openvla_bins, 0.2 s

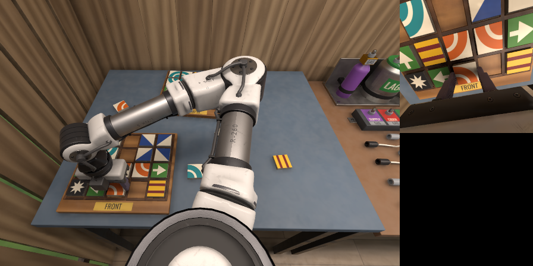R -247 156 574, 0 61 79, 100 1 0, 49. Base. Head 0 52. Camera 593, 0 -62 -79

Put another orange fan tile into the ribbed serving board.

127 130 131 128 128 128 91 128 128 128 128 128
